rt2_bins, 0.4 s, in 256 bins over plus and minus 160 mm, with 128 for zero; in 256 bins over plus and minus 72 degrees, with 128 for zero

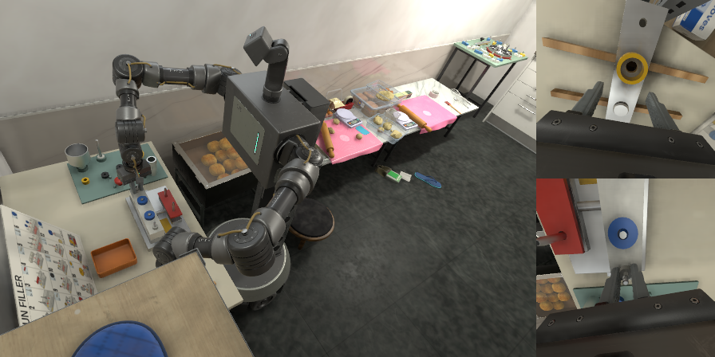R 511 -134 95, 0 0 -100, 98 18 0, 18. L 533 312 44, 0 0 -100, 97 24 0, 72. Base. Camera 684 779 1118, -48 -52 -71, -83 53 17

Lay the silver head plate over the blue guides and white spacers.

0 128 128 128 128 128 128 255 128 128 112 128 128 128 89 128 128 128
